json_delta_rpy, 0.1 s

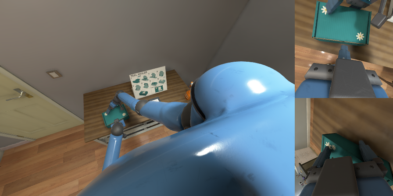R 616 8 60, 8 58 -81, 38 -77 -51, 94. L 450 0 109, 57 -9 -82, -15 -99 0, 0. Base. Camera 85 -40 908, 45 -31 -84, -57 -82 0

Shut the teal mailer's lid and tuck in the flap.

{"right": {"position": {"x": 1.1, "y": 0.0, "z": 4.5}}, "left": {"position": {"x": -0.6, "y": -0.2, "z": 0.2}}}
